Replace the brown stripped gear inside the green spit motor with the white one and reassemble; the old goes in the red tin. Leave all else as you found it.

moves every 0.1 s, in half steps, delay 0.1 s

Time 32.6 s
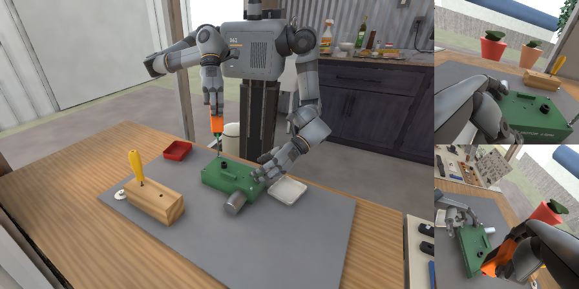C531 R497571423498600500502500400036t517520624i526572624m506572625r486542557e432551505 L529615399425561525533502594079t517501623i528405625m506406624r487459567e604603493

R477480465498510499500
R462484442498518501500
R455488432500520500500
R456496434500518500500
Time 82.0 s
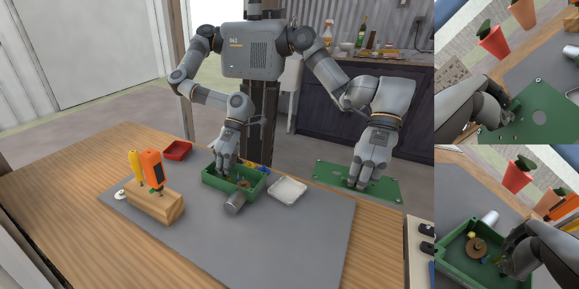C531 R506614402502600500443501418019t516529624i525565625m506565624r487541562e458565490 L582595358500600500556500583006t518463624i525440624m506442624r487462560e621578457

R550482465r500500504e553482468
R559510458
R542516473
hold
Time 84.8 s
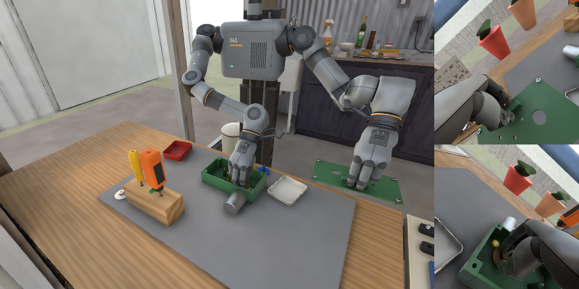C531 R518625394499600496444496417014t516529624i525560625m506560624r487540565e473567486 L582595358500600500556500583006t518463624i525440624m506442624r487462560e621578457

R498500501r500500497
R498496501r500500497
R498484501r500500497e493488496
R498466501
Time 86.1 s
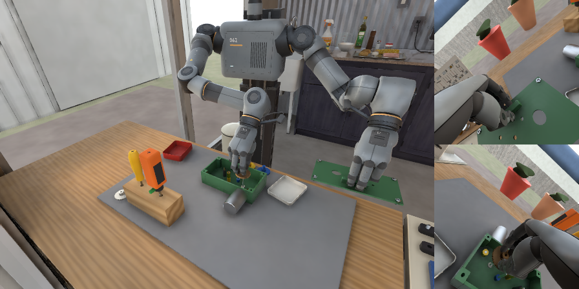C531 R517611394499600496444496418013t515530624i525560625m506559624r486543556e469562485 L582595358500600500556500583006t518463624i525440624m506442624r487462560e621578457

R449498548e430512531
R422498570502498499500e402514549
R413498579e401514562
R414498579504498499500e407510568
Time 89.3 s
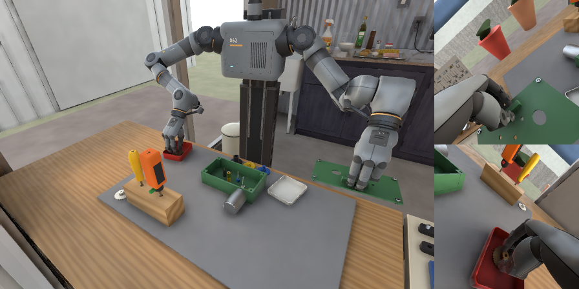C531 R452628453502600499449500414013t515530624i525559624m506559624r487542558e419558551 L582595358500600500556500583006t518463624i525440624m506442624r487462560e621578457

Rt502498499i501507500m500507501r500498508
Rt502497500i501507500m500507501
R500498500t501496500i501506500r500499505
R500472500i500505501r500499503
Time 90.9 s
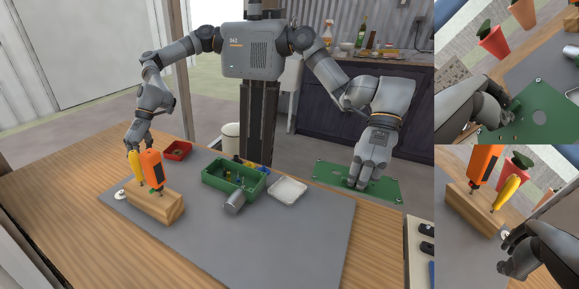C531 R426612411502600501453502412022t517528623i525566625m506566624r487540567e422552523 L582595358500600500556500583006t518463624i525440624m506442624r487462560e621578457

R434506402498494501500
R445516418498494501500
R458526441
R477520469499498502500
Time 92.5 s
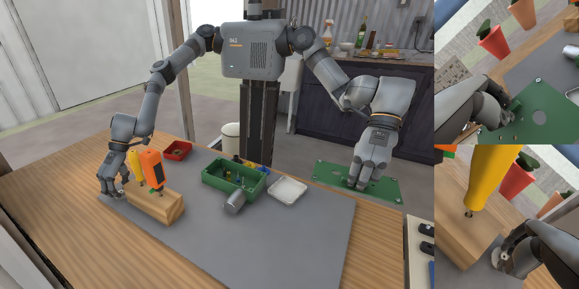C531 R413629392502600500457501410019t517529624i525564624m506564624r487540567e439559501 L582595358500600500556500583006t518463624i525440624m506442624r487462560e621578457

Re499496498
hold
hold
Rt500504500i500498500m500498500
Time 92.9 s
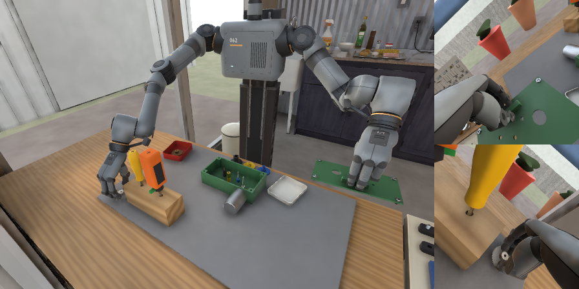C531 R413629392502600500457501410018t517529624i525564625m506564624r487540567e439558501 L582595358500600500556500583006t518463624i525440624m506442624r487462560e621578457

R498504501t500506500i500496500m500495500
Ri500495500
R500504500t500507499i500495500m500495500
Rt500507499i500495500m500495500
Rt500501500i500501500m500495500
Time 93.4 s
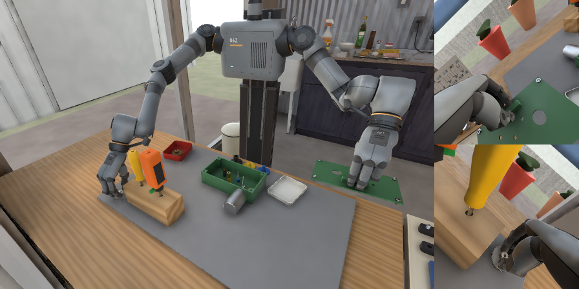C531 R413629392502600500457501410009t516534624i525560625m506558625r487540567e439558501 L582595358500600500556500583006t518463624i525440624m506442624r487462560e621578457

Rt501505499i500498499m500499499
Rt502511497i500495498m500497498r500500498
R499502502t502516494i499491497m500495496r500500497
R498494501t502517494m500494497r500500497
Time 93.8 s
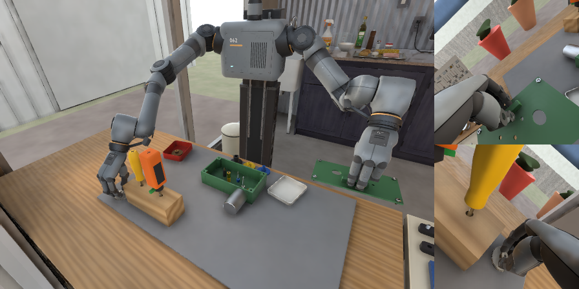C531 R413629392502600500457501410007t516535624i525559625m506557624r487540566e439558501 L582595358500600500556500583006t518463624i525440624m506442624r487462560e621578457

R498464501i499491497m500493497r500500497
R501432502r500500497
R506418513r500500497
R518424528r500500497
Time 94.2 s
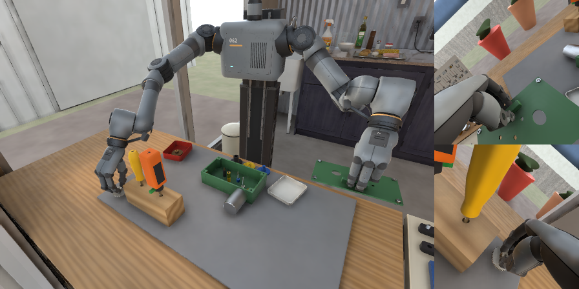C531 R414618393502600500457501410006t516536623i525559625m506557624r487540561e433554505 L582595358500600500556500583006t518463624i525440624m506442624r487462560e621578457

R534452555e448480565
R551482577r500501497
R560500591
R562500592
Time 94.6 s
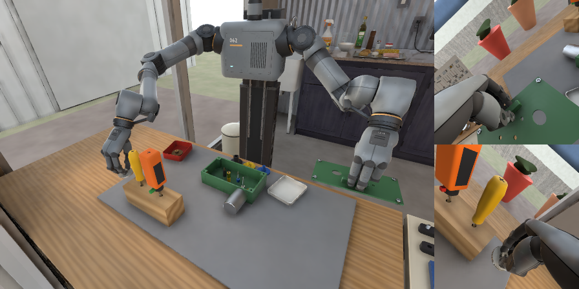C531 R423611407501600500457500410006t516536623i525559625m506557624r487541558e423552520 L582595358500600500556500583006t518463624i525440624m506442624r487462560e621578457

R565500587502500499500r500501499
R568502578e481494557
R576502553502502499500
R584502524
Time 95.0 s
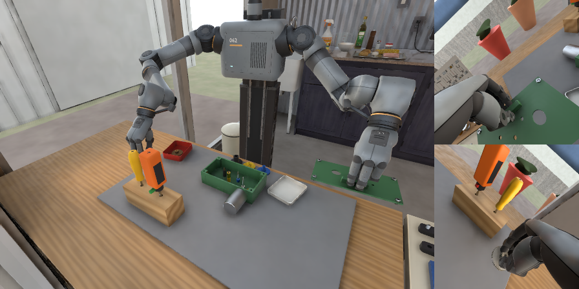C531 R435611422501600500457500410006t516536623i525559625m506557624r487542557e419552532 L582595358500600500556500583006t518463624i525440624m506442624r487462560e621578457

R593502492502504499500
R599502469502504499500
R602500458500506500500e537526427
R602500458500506500500e544522423
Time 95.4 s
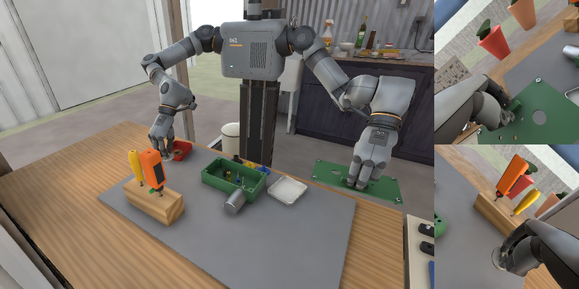C531 R455611419502600500454501411006t516536623i525559625m506557624r487542557e425558521 L582595358500600500556500583006t518463624i525440624m506442624r487462560e621578457

R602498458500506500500e551520423
R602498458e558518425
R600498459500504500500e562514428
R600500459499506498500e567510431
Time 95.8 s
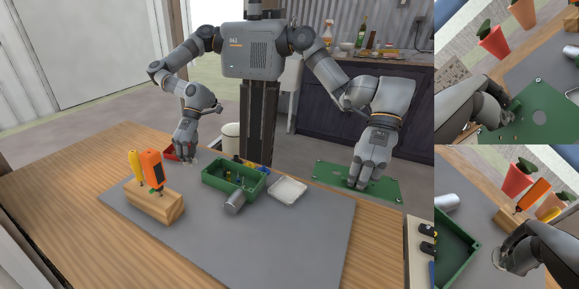C531 R480611409501600501450501413006t516536623i525559625m506557624r487542557e437561505 L582595358500600500556500583006t518463624i525440624m506442624r487462560e621578457

R600500459499506498500e572508433
R601498460500506500500e579504436
R601498460498506501500e585498440
R600498459498504501500
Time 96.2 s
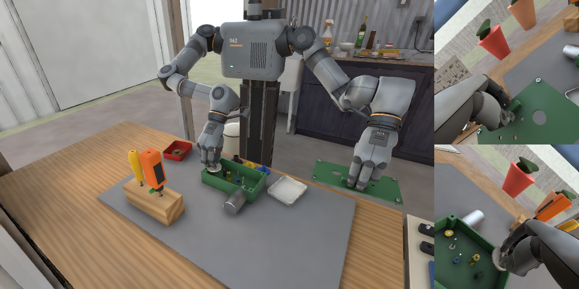C531 R499611402502600501447502416006t516536623i525559625m506557624r487542557e454562491 L582595358500600500556500583006t518463624i525440624m506442624r487462560e621578457

R589502464498504501500
R575506470500504500500
R543506483
hold
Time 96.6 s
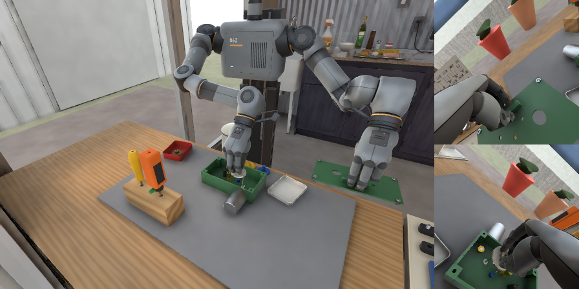C531 R517612394501600501444502417006t516536623i525559625m506557624r487542557e470561484 L583595358500600500556500583006t518463624i525440624m506442624r487462560e621578457

hold
R499498502498500499500
hold
R500500500
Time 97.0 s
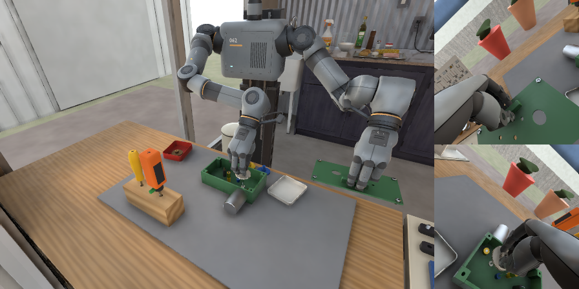C531 R517612394502600500444501417006t516536623i525559625m506557624r487542557e469561484 L582595358500600500556500583006t518463624i525440624m506442624r487462560e621578457

hold
R498504501
R499510502
R501516502
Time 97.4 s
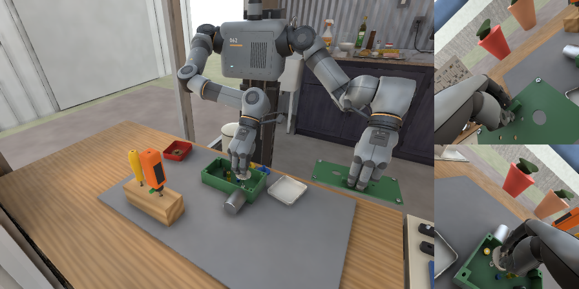C531 R517612394502600500444501417006t516536623i525559625m506557624r487542557e469562484 L582595358500600500556500583006t518463624i525440624m506442624r487462560e621578457

R501516502
R501510502
hold
hold
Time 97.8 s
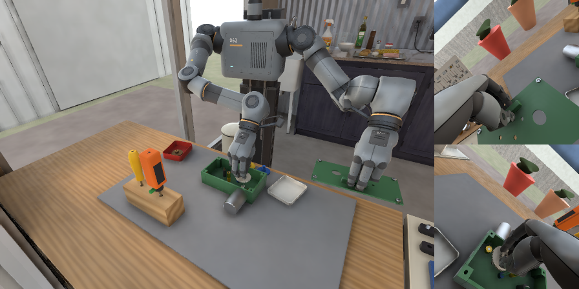C531 R518615394502600500444501417006t516536623i525559625m506557624r487542557e470563485 L582595358500600500556500583006t518463624i525440624m506442624r487462560e621578457

hold
R500514500
R500528500
R501536502e505506503
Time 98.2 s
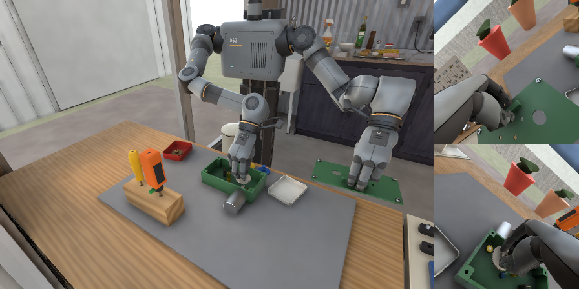C531 R518618394502600500444501417006t516536623i525559625m506557624r487542557e471564485 L582595358500600500556500583006t518463624i525440624m506442624r487462560e621578457

R501534502
R500524500
R501518502
hold
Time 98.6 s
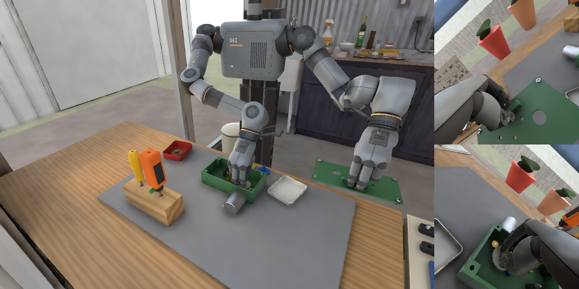C531 R518624394502600500444501417006t516536623i525559625m506557624r487542557e472565485 L582595358500600500556500583006t518463624i525440624m506442624r487462560e621578457

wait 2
Rt501511497i499493498m500494498r500501500
R500498500t500504499i500498499m500498499
Rt500499500i500501500m500501500r500499500
R500498500t500499500m500502500r500499500
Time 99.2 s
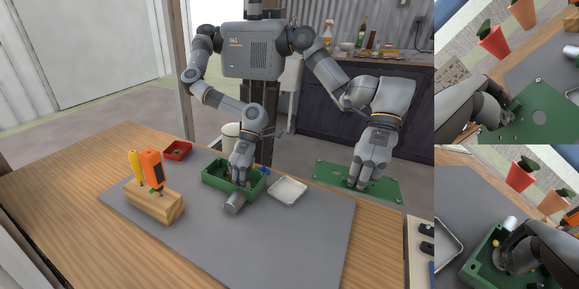C531 R518624394502600500444501417007t516535624i525560625m506557625r486543557e472565485 L582595358500600500556500583006t518463624i525440624m506442624r487462560e621578457

Rt500499500i500502500m500502500
R500492500t500498500i500502500m500502500
R499470502t500495500i501505500m500506500r500500502
R497448503t501495500m500506500r500499505
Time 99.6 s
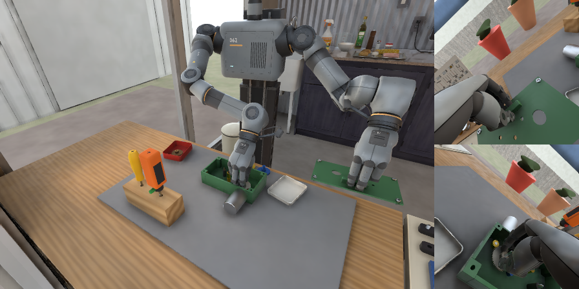C531 R518623394502600500444501417012t516532624i525562625m506560625r487542557e471564485 L582595358500600500556500583006t518463624i525440624m506442624r487462560e621578457

R484438511t501497500i500502500m500504500r500498506
R467442522r500499506
R446472536r500500505e434498523
R437502543e430506533
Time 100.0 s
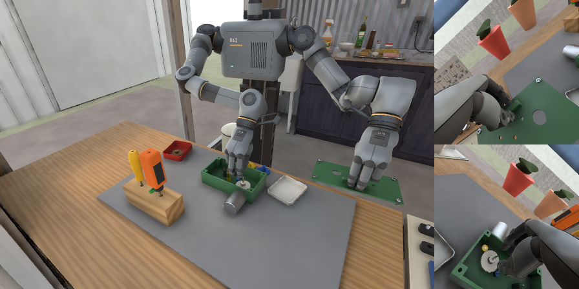C531 R513611397502600499444501417020t517529624i525565625m506565625r487540564e461563487 L583595358500600500556500583006t518463624i525440624m506442624r487462560e621578457

R457510531
R485504513r500500501
hold
hold
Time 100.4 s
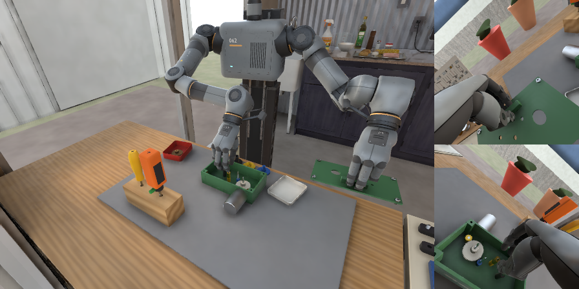C531 R505612402502600499444501417020t517529624i525565625m506565625r487540566e456564491 L582595358500600500556500583006t518463624i525440624m506442624r487462560e621578457

R500500500
hold
R498500501
hold
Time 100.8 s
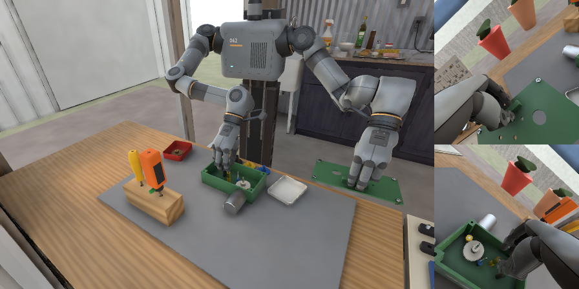C531 R505612402502600500444501417020t517529624i525565625m506565625r487540567e456563491 L582595358500600500556500583006t518463624i525440624m506442624r487462560e621578457

R500500500
hold
hold
R499522502t500499500i500501500m500501500
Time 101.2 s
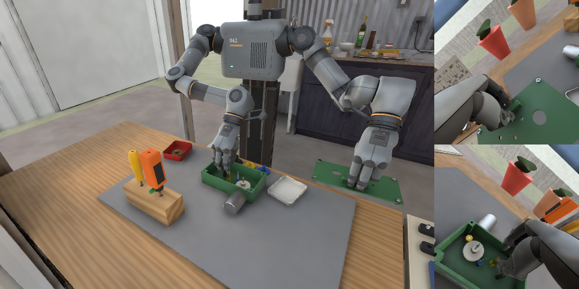C531 R505612402502600500444501417020t517529624i525565625m506565625r487540567e456563491 L582595358500600500556500583006t518463624i525440624m506442624r487462560e621578457

R501542502
R501542502
R500528500
R498514501
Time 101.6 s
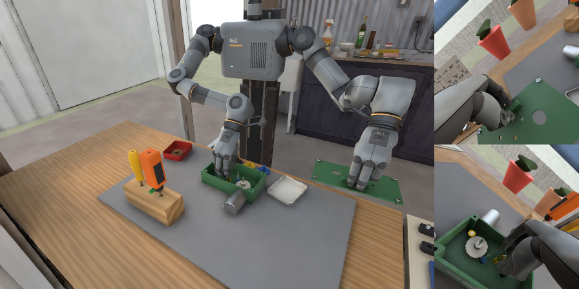C531 R505620402502600500444501417022t517528624i525566625m506566625r487540567e457566492 L582595358500600500556500583006t518463624i525440624m506442624r487462560e621578457

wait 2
R501500502
hold
R502500501
hold
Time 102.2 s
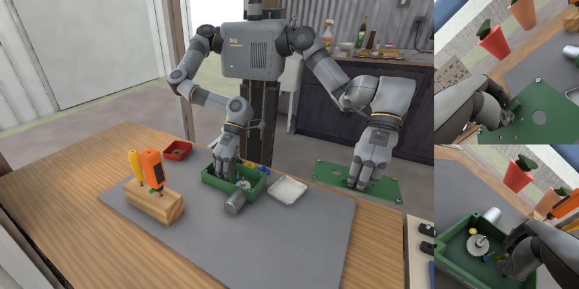C531 R505621402502600500444501417022t517528624i525566625m506566625r487540567e457567492 L582595358500600500556500583006t518463624i525440624m506442624r487462560e621578457

hold
hold
Rt500506500i500495500m500495500
R501498502
Rt500506500i499495500m500495500
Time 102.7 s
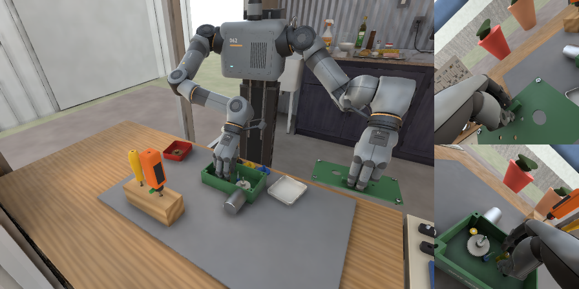C531 R506621402502600500444501417014t517532624i525562625m506562625r487540567e457567492 L582595358500600500556500583006t518463624i525440624m506442624r487462560e621578457

R500500500t500505500i499494500m500495500
Rt500503499i500498499m500498499
Rt501509497i500495498m500496498r500500498
Rt501511496i500495498m500495498r500500497
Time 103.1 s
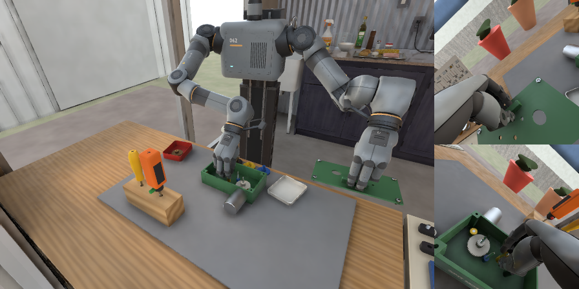C531 R506621402502600500444501417006t517536623i525559624m506558624r487540566e457567492 L582595358500600500556500583006t518463624i525440624m506442624r487462560e621578457

Rt501509498m500496499r500500497
R499496502t501509498i500495499r500500497
R498492501t501509497r500500497
R498482501i499494498m500496498r500500497
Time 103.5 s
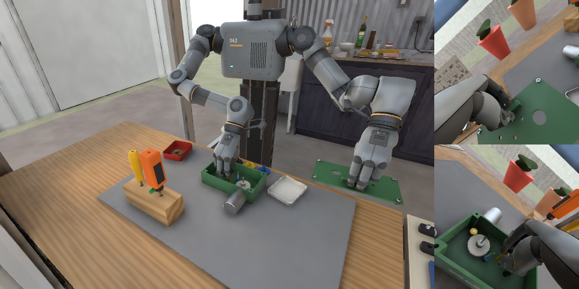C531 R506620402502600500444501417004t517537623i525558625m506558624r487540562e457567492 L582595358500600500556500583006t518463624i525440624m506442624r487462560e621578457

R498472501r500500497
R498464501
R500462500r500501497
R510470493e506482486
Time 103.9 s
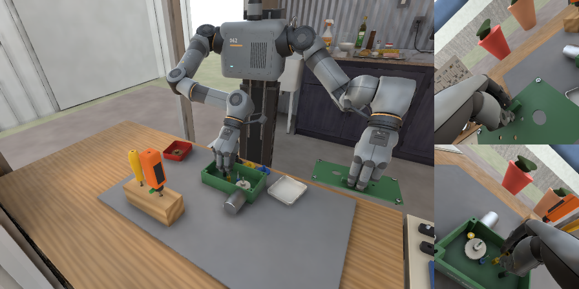C531 R506614402502600500444501417004t517537623i524558624m506557624r487541559e456565491 L582595358500600500556500583006t518463624i525440624m506442624r487462560e621578457

R525482485
R544494471r500501499
R556500463
R547504470t501510497m500495498r500501499
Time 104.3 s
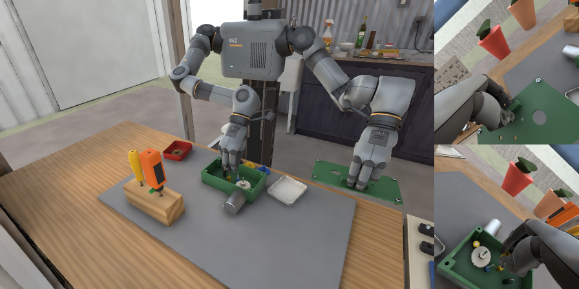C531 R515612396502600500444501417004t517537623i524558624m506557624r487542557e465562486 L582595358500600500556500583006t518463624i525440624m506442624r487462560e621578457

R526504482t501512496i499493498
R508502493t501510497i500494498
Rt501509497m500496498
hold
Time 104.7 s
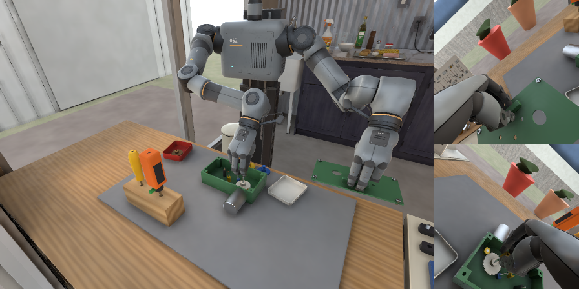C531 R517612394502600500444501417004t517537623i524558624m506557624r486543556e469561484 L582595358500600500556500583006t518463624i525440624m506442624r487462560e621578457

hold
R502506501
R502512501
R501516502
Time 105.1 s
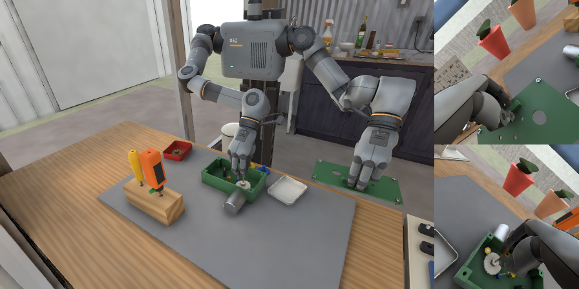C531 R518614394502600500444501417004t516537623i524558624m506557624r486543556e470562484 L582595358500600500556500583006t518463624i525440624m506442624r487462560e621578457

R499518502
R501524502
R500530500
R500526500
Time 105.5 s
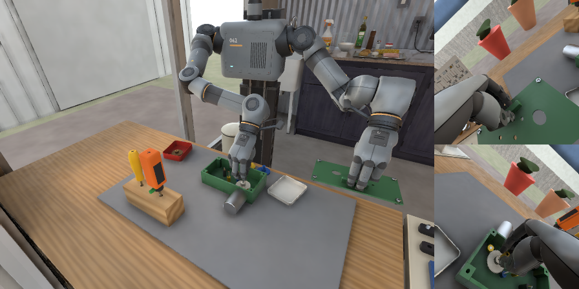C531 R518619394502600500444501417004t516537623i524558624m506557624r486543556e471564485 L582595358500600500556500583006t518463624i525440624m506442624r487462560e621578457

R501516502
R501506502500500500500
hold
hold
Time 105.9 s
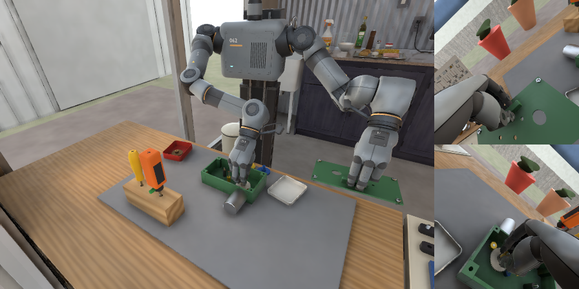C531 R518621394502600500444501417004t516537623i524558624m506557624r486543556e472565485 L582595358500600500556500583006t518463624i525440624m506442624r487462560e621578457

hold
hold
hold
R498498501
hold
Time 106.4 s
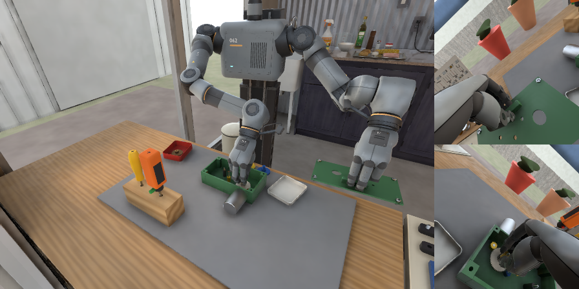C531 R518621394502600500444501417004t516537623i524558624m506557624r486543556e472565485 L582595358500600500556500583006t518463624i525440624m506442624r487462560e621578457

hold
hold
Rt501505499i500497499m500498499
Rt500501500i500499500m500499500e497492497
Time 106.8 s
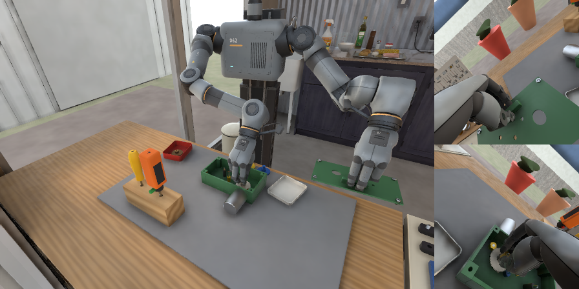C531 R518621394502600500444501417004t517537623i524558624m506557624r486543556e471565485 L582595358500600500556500583006t518463624i525440624m506442624r487462560e621578457

R501498502t500499500i500501500m500501500
Rt500499500i500502500m500502500
R501498502t500498500i500502500m500503500
R498494501t500497500i500503500m500503500
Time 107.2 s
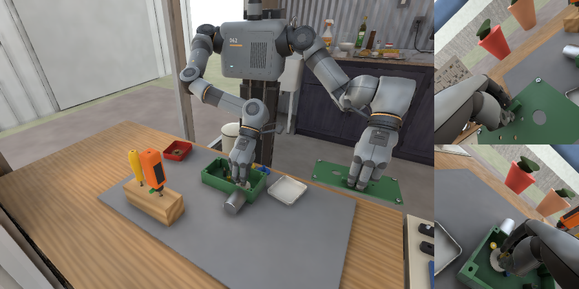C531 R518621394502600500444501417009t516535624i525560625m506559624r486543556e471564485 L582595358500600500556500583006t518463624i525440624m506442624r487462560e621578457

R498476501t500494500i501505500m500506500r500499504
R501454502r500498506
R510442512r500498508
R522446525m500501501
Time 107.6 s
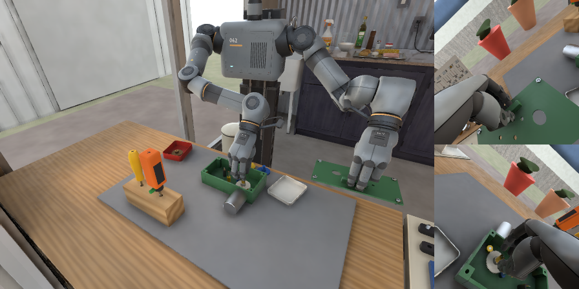C531 R518613395502600500444501417019t516529624i525565625m506565624r487540562e469562484 L582595358500600500556500583006t518463624i525440624m506442624r487462560e621578457

R541468547i500501500r500500504
R559492566e506512505
R570506576e512518507
R567512574r500500501e519522507
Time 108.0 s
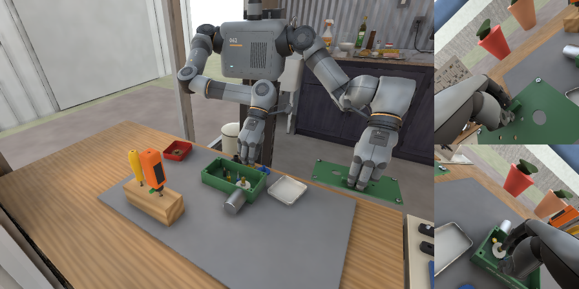C531 R531609410502600500444501417020t516529623i525566625m506565625r487540566e470564485 L582595358500600500556500583006t518463624i525440624m506442624r487462560e621578457

R555520561e519522507
R537528543
R519520524
hold
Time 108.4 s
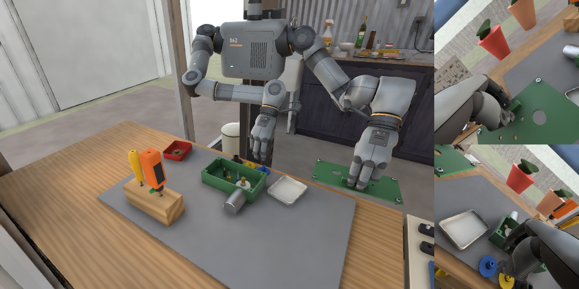C531 R538613417502600500444501417020t516529623i525566625m506565625r487540567e473568487 L582595358500600500556500583006t518463624i525440624m506442624r487462560e621578457

R501502502
hold
R500500500
hold
R502512499
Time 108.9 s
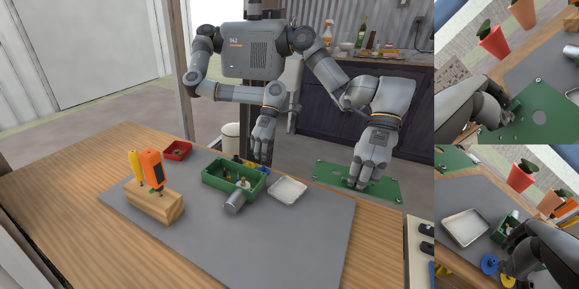C531 R538614417502600500444501417020t516529623i525566625m506565625r487540567e473568487 L582595358500600500556500583006t518463624i525440624m506442624r487462560e621578457

R504538501
R504554501
R502552501
R501544502
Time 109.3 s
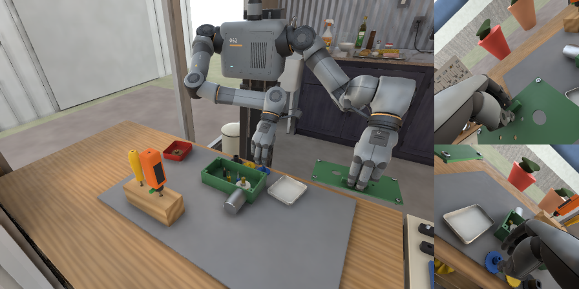C531 R539622417502600500444501417020t516529623i525566625m506565625r487540567e475571488 L582595358500600500556500583006t518463624i525440624m506442624r487462560e621578457

R499534502
R498520501
hold
hold
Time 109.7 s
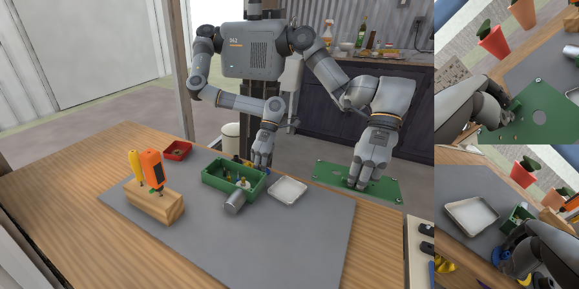C531 R539628417502600500444501417020t516529623i525566625m506565625r487540567e476572489 L582595358500600500556500583006t518463624i525440624m506442624r487462560e621578457

hold
R500498500t501505500i500495500m500495500
R500496500
Rt500505500i500495500m500494500e498492494
Rt500504500i500495500m500494500
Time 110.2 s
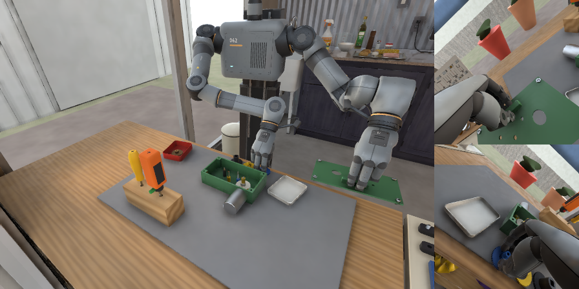C531 R539628417502600500444501417012t517533624i525561625m506561625r487540567e476572489 L582595358500600500556500583006t518463624i525440624m506442624r487462560e621578457

Rt500504500i500495500m500494500
Rt500501499i500499499m500499499
Rt501508498i500498499m500498498r500500499
R499498502t502514495i500495498m500495497r500500497
